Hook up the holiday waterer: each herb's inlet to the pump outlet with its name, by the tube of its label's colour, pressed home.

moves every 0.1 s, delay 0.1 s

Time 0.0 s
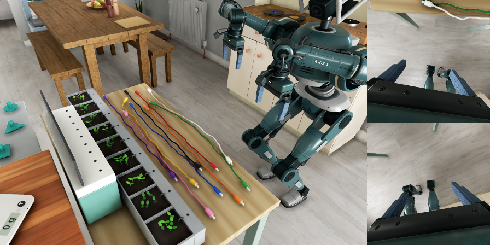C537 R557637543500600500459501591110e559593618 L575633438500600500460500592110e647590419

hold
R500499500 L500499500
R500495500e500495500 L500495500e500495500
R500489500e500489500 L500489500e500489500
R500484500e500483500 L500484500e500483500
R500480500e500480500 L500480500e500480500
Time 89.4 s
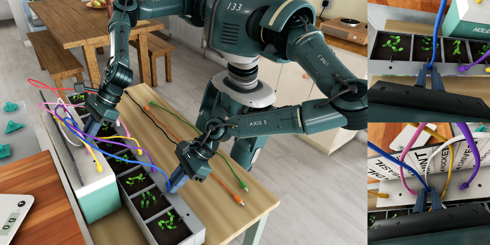C537 R426630392450576459436499577012e448565486 L489650365441576473458500591012e587576360

R500514500502500497500
hold
L502510501502500497500
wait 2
L502508501
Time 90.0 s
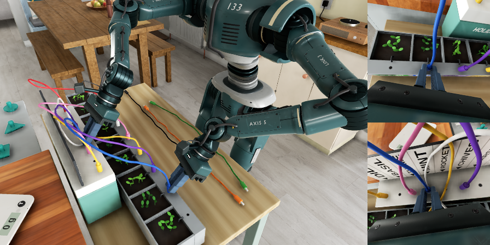C537 R426630392450576459437499577012e449565485 L489650365441576473458500591012e586576360

L501507501501500498500
R500515500 L501504501500500499500
R500516500 L500502500500500500500
L500501500
hold
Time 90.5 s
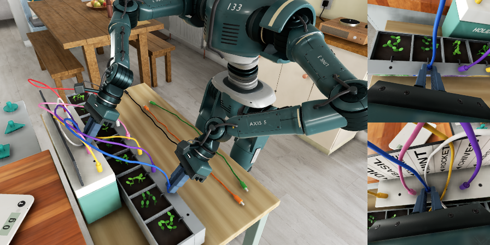C537 R426630392449576460437499577012e449565485 L489650365440575472458501591012e587577360

R500517500
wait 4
R500512500501500498500
R500508500501500499510 L500501500500500500510
R500504500
R497499499500500500500 L499501499
hold
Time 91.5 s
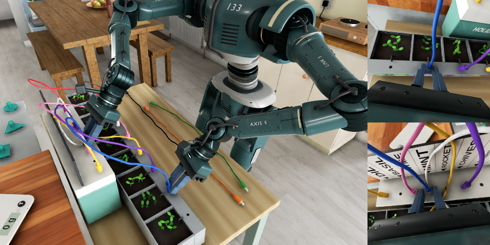C537 R427630392449576459436499577022e449565485 L489650365440575472458501591022e587577360

hold
R501500500500500500495
hold
R500501500 L500500500
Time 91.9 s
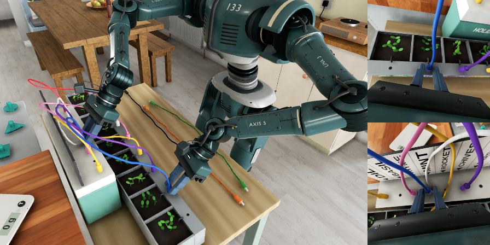C537 R426630392449576459437499577020e448565486 L489651365440575472458501591022e587577360

hold
R500500501500500500505
R502500502
R504500502
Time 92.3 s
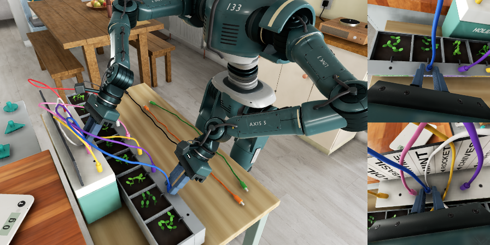C537 R426630392449576459436499577022e448565486 L489650365440575472458501591022e587577360

R504500502
R503501502
hold
R500502500
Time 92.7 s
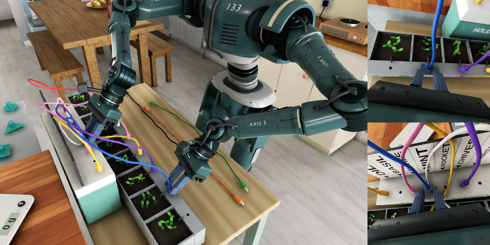C537 R428630393449576459436499577022e448565486 L489650365440575472458501591022e587577360

R499502500
R498502500500500499506
R496502501
R495502501500500500512
R496502501
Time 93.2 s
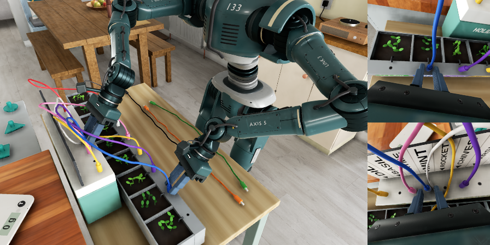C537 R427630393449576459436499577032e448565487 L489650365440575472458501591022e587577360

R497501501
R498498500
R499495500
R500494499
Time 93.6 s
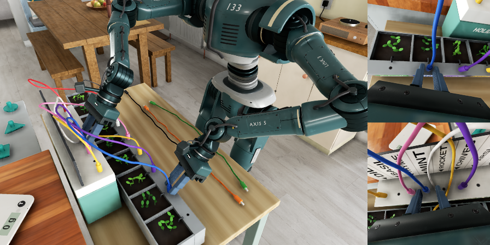C537 R426630393449576459436499577034e447565487 L489651365440575472458501591022e587577360

R501496498
R501498497
hold
hold
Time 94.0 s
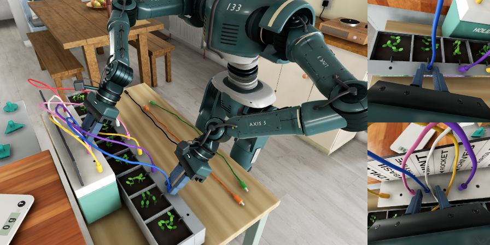C537 R426628393449576459436499577034e448564487 L489650365440575472458501591022e587577360

hold
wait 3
R500500499500500500466
hold
R501500499
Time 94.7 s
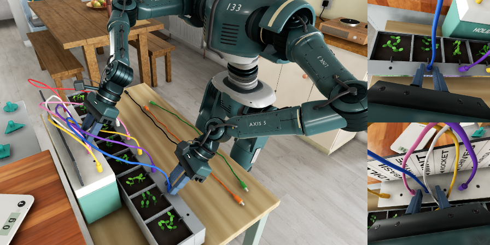C537 R426628392449576459436499577031e448564486 L489650365440575472458501591022e587577360

hold
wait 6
R500501500
R500503500
R500506500501500499500
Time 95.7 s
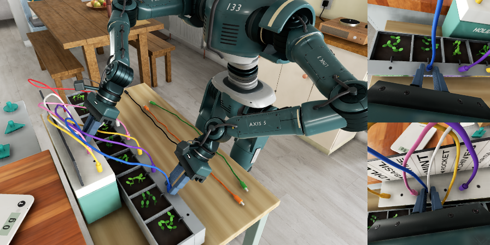C537 R426628392449576459436499577012e448564486 L489650365440575472458501591022e587577360

R501511500
R501515500501500498500
R501516500
R501513500
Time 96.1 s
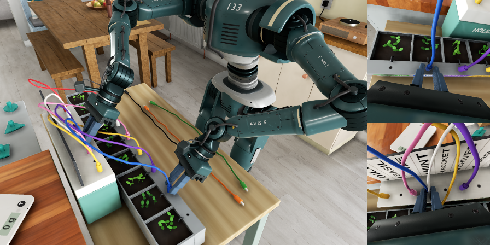C537 R426629392449576459437499577013e448565486 L489650365440575472458501591022e587577360

R501514500502500498500
hold
hold
hold
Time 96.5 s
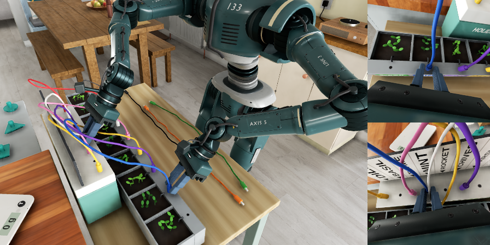C537 R426629392448575459437499578012e448566486 L489650365440575472458501591022e587577360

hold
R501510500501500498500
R501507500501500499510 L499501499
R501504499e500498498 L500501500
R500502499500500500500e501498498
R499496500e500497499
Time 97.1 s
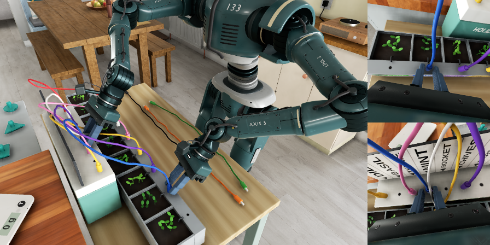C537 R426631392449576460437498578022e448566485 L489651365440575472458501591022e587577360

R500496501500500500500 L501499501
R501491502 L504496502
R504483503 L510493505
R508472506501500500500 L521493512500500499500
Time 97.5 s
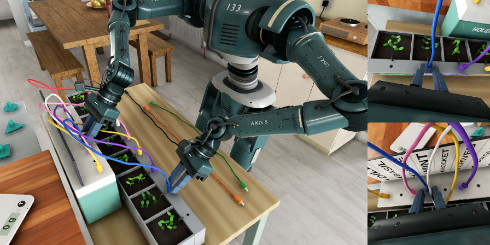C537 R426627393448575460437498578022e448564486 L490649366440575472458501591022e588576360

R512463509502499500500e497474508 L532494518499501498500
R515457512506496499500e498469510 L539496521498504495500
R517454514510494498500e500468510 L542498521498506491500
R519454517513492498500e502469509 L540500517497508488500
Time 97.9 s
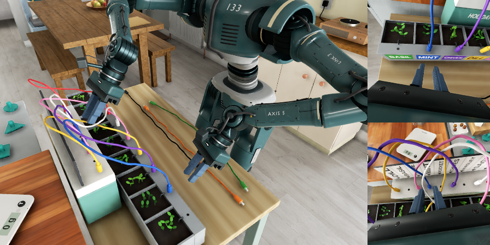C537 R432611397450578462434494575022e447554490 L505647373444578473462505592022e598574362

R520456520515490498500e503471509 L536501511496509486500
R521463525516490497500e503474510 L530503506496510485500
R521471529516490497500 L526503502496510485500
R519483532516490497500 L523504501496509485500
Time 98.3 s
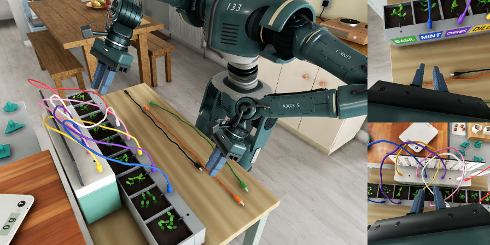C537 R441593407458587473424482562022e448541494 L520648378457587475477517596022e607571365

R519494534516490497500 L521504501496509485500
R519501536516490498500 L518504501496510485500
R520504538516490498500e498493512 L516504501496510485500
R521507540516490497500e498494512 L514504502496509485500
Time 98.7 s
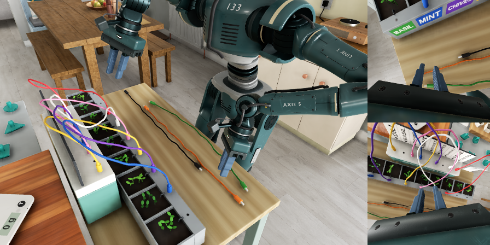C537 R450590422464592488415472544022e447536499 L528649378474593475496525597022e608570365

R522510541516490497500e497497511 L513504502496509485500
R521515541516490497500e496500509 L512504501496509485500
R520520541516490497500 L512504501495510485500
R519525540516490497500 L511505502495510485500
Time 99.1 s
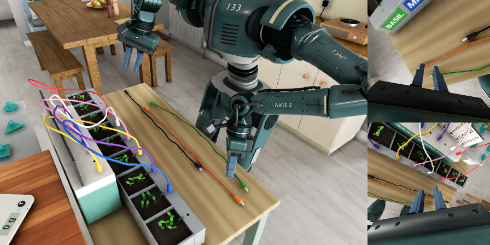C537 R459595439468595504408467523022e446534504 L534651379492596472516529594022e602571363

R519528540516490497500 L510505502496509485500
R517530539517490498500 L510504502496509485500
R515531538516490498500 L511504502496510485500e475502496
R514533537516490497500 L511504502496510485500
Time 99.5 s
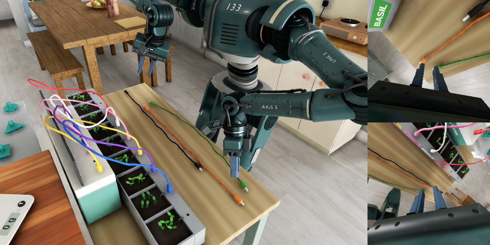C537 R466607457468592522405467500022e443538505 L539653380509593465536529588022e593573361

R513534536516490497526 L511504503496509485526
R513535535515489497500e499517490 L512504504496509485500
R512535534515490497500 L513504504495509485500
R511535533516490497500 L514504505496510485500
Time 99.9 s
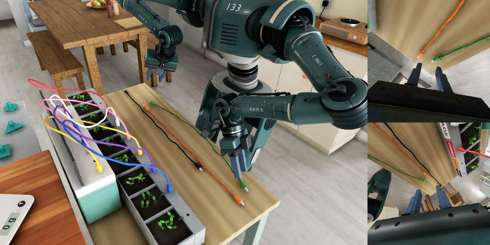C537 R472623472467586538406473478041e442546503 L544655382524587458555524580040e583575359

R509536532516490498500 L513504504496510485500
R506536528515490498500 L510503502496509485500
R501536524515490497500 L504503499496509485500
R491536518515490497500 L496504494496510485500
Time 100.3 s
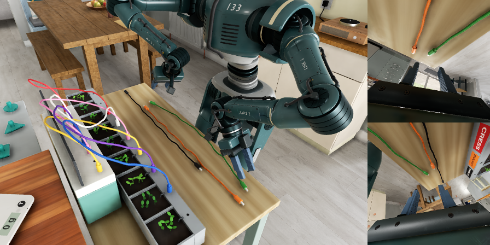C537 R475638486463577552410484459048e443557496 L548656383536577448570514570048e572578360

R483536512515490498500 L488504488496510486500
R475533505513491498500 L482503484496508488500
R471529499510493498500 L479503482497506490500e476499505
R475522497506496499500e502509497 L480502485498504494500e482497504
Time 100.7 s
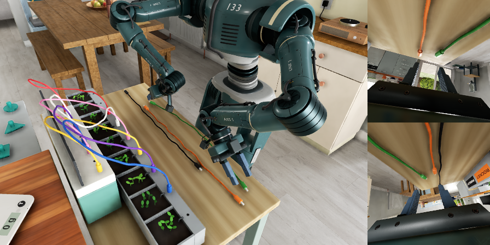C537 R466653490457566562417497445048e444569492 L543658378543566439580502560048e561581362

R482515497502498500500 L485501489
R491507498500499500500 L492501494
R497502499
hold
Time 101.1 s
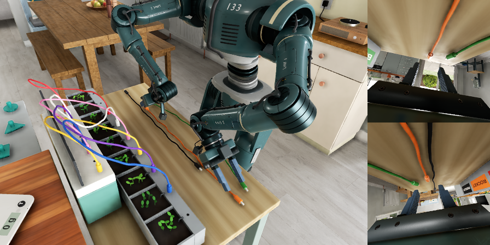C537 R460659489456564563418500443048e445572492 L538658374544564437582500558048e556580363

hold
hold
R499502502500501500472 L502502498500501500472
R497505504 L504506495
R496510508500501500500 L506511492500501500500
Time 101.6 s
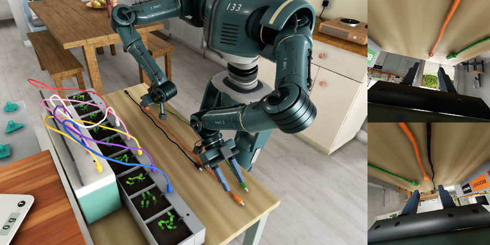C537 R459659489456564563418500443042e445572492 L538658373544564437582500557043e556580363

R495513510 L507514491500501500500
R496514508 L506515492
R497512505e498512507 L503515495
R499509502e498513508 L502513498
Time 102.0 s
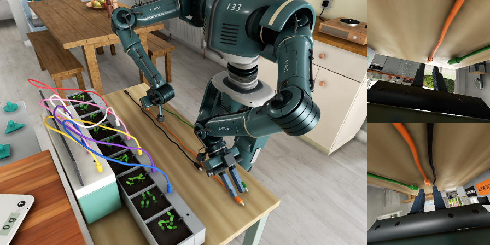C537 R457664492456564564417500444020e444575494 L540664370543564436583500556020e558582363

R500506501e499510506 L500511500
R501503501e499505504 L500506500
R502501501 L500503499
R502503500
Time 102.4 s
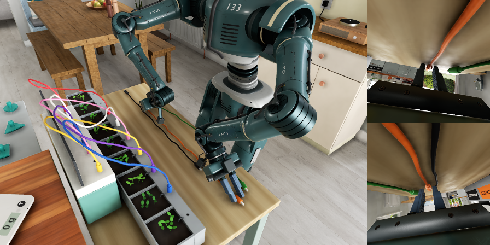C537 R457667493457564564417500444020e443580497 L541668369543564436583500556020e557585363

R501506500500500500480 L500502500501500500480
R500505500
R500503500 L501502500
hold
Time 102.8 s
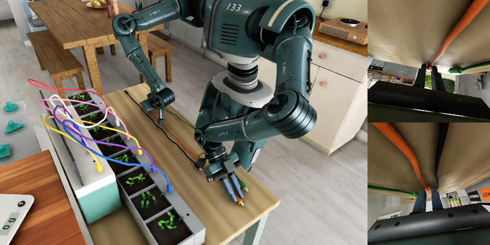C537 R458669494457564564417500444013e444581496 L540668369543564436583501556013e557584363

hold
hold
R499498499 L502498500
R499493500 L502493501
R501487502499501500500 L501482502
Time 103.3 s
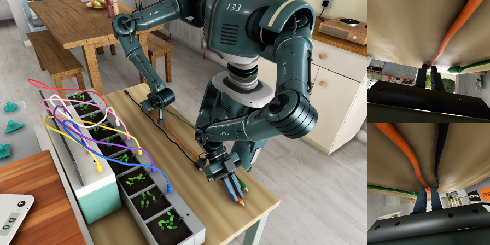C537 R458668493456564563417500444012e444581496 L541668369543564437583500556012e558584363

R503484505497502500500 L502473506500499502500
R504485510494504501500 L504465512502496505500e514480493
R505489515491506501500 L504458517503494508500e519477492
R505490517489507501500 L502453520504493510500e522477493
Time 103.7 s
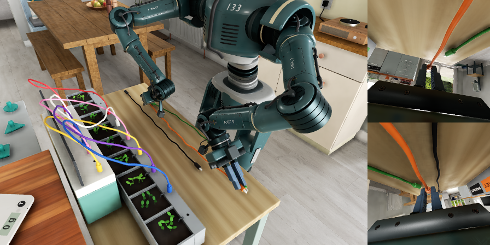C537 R459662496459568561415495447012e441576500 L542655373541568440581503559012e562578361

R504491517488508501500 L498452520504493511500e519477495
R501492515487509501500e490491537 L491452518504492512500e513472497
R498493513487509501500e491497545 L483453516505492512500e502461499
R495494511486509501500e494501550 L476456514505492512500e497459501
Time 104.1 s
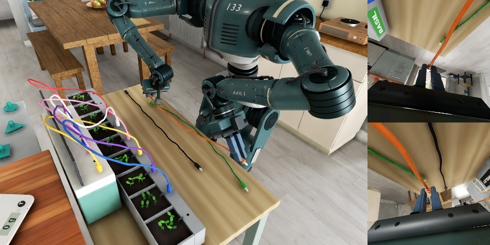C537 R460658503465578552409485460012e436571514 L540634381534579448572513568012e570568359

R493495510486509502500e497501551 L470458512505491513500e494461505
R491495507486509502500e501498547 L465461511505491513500e494467505
R490495504486509502500e503498547 L461463510505492513500
R489495502486509502500e506500547 L458466509505492513500
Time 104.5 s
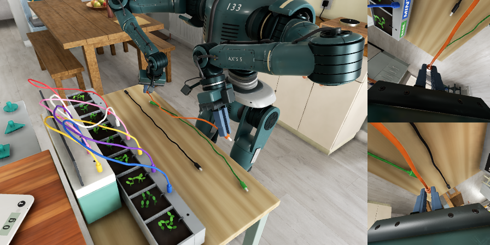C537 R456656507469587538406476477012e434570535 L526616387524588458560521577012e568551360

R488495502486509501500 L456467509505492513500
R487495501486509501500 L455469509505492513500
R487495500486509502500 L455470508505492513500
R487495498486509502500 L453471509505492513500
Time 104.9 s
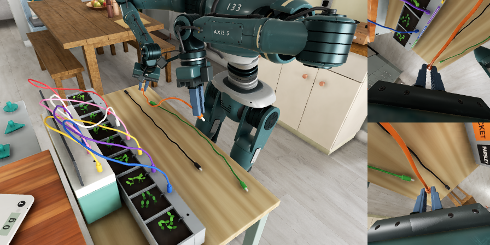C537 R451653508472593523404472496012e438569554 L507601391511594467545524586012e562544363

R487494497486509502500 L452473509505492513500
R486494497486509502500 L450478509505492514500
R486494496486509501500 L449482509505492514500e478492511
R486493494486509501500 L447489510505492514500
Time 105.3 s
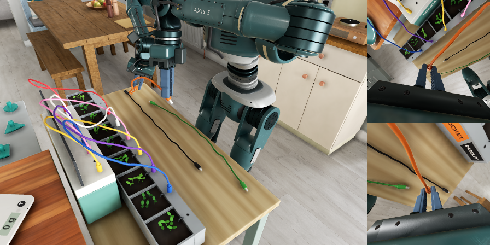C537 R445651507471595507406470515012e444568568 L486590395495597475529525592012e553540367

R486493492485509502500 L446495510504492514500
R485493490485509502500 L446501510504492514500
R485492489486509501500 L446505510505492514500
R485492488486509501500 L448509511505492514500
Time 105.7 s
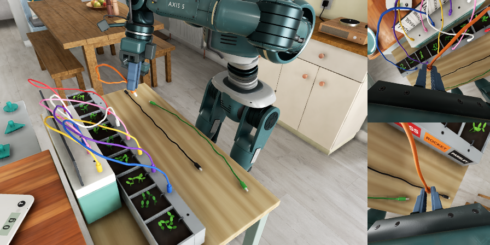C537 R439648503469595491410474534012e450568577 L462588399479596480513523597012e541540372

R485492486485509502500 L450512511505492514500
R484492485486509502500 L452519510505492514500
R484492483486509501500 L455526508505492514500
R482493482486509501500 L461534504505492514500
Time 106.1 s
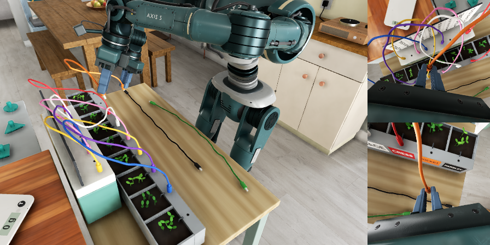C537 R432644497465590475416481551012e452568580 L441595404462591484496516599012e530546377

R480494481485509502500 L468538500505493514500
R476497477485509502500 L474540497505493514500
R473500475486509502500e488500485 L478540495505492513500
R472503475488508502500e487503482 L481538495504493511500
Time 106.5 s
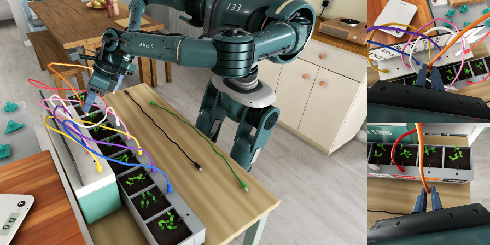C537 R422642487459582461425493565012e451569579 L427610403446583485482506598012e525557379

R473503478491506501500e488505482 L484533496503495509500
R480503485494504500500e492504488 L489524498502497506500
R487501490e494502490 L494515499
L498507499
